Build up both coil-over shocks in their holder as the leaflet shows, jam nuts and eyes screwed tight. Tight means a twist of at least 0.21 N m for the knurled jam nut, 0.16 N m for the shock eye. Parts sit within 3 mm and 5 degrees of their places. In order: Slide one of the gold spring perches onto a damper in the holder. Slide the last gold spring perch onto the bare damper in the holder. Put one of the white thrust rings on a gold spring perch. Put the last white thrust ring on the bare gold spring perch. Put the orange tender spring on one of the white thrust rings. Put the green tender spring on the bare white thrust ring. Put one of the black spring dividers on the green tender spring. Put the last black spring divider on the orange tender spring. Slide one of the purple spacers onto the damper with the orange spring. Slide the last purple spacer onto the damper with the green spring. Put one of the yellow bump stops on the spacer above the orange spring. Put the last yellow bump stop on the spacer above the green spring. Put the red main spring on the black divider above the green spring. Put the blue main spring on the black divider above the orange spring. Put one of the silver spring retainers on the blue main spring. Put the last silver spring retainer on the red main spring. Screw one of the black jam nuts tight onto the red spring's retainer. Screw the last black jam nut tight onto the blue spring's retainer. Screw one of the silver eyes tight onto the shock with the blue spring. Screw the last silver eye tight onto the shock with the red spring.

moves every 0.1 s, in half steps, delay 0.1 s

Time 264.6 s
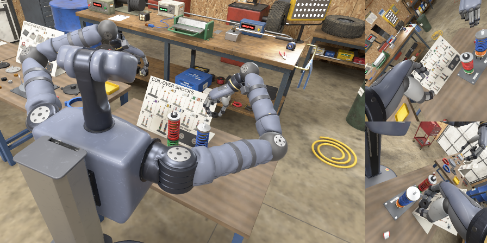C536 R539647469501600500400501508025t516527624i524567625m506567625r490542556l478541551e577630401 L455622504500600500420500440045t515484624i524423625m506423625r490460566l478461559e360602481

R465508474498484502500
R481514487498490502500
R493510495
hold
hold
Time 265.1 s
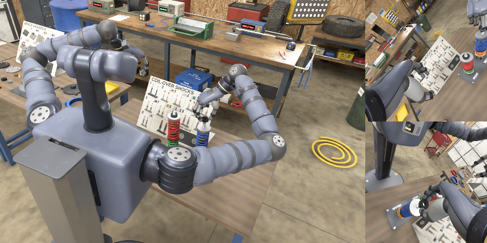C536 R530649463500600500400500492025t516527624i524567625m506567625r490542556l478541551e577631401 L455622504500600500420500440045t515484624i524423625m506423625r490460566l478461559e360602481

hold
hold
hold
R502506500
R502514500502500498500
R502516500
